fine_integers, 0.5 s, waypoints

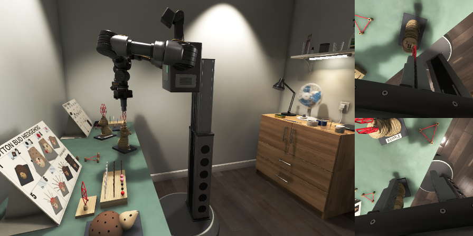R 440 -280 322, 0 0 -100, -77 -64 0, 59. L 398 -35 274, 0 1 -100, -76 -65 0, 2. Base. Camera 297 1176 480, -20 -96 -22, -98 20 2
43968,-28002,32166,-28444,13307,-12,5892,39826,-3466,27358,-28521,13057,37,183,0,0,0

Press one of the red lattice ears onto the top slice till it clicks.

43960,-27995,32170,-28448,13305,-15,5892,39808,-3561,25086,-28523,13055,15,0,-1,1,4
